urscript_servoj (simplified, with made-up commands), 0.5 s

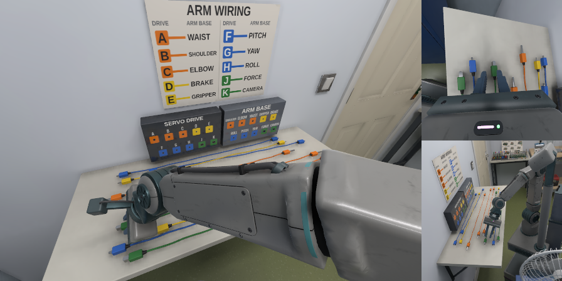R joints -62 -11 2 130 24 28 -74, 207 391 45, 9 58 -81, 84 39 37, 22. Torso joints 356. Base. Head 6 36. Camera 11 160 463, 81 9 -58, 11 -99 0
servoj([-1.0790, -0.1841, 0.0330, 2.2716, 0.4103, 0.4847, -1.2993])
rq_move(203)
set_torso([0.356])
set_base([0.000, 0.000, 0.0000])
set_head([0.1070, 0.6216])

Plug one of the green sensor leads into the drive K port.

servoj([-1.0881, -0.1264, 0.0274, 2.2574, 0.4369, 0.4433, -1.3292])
set_base([0.000, 0.000, 0.0001])
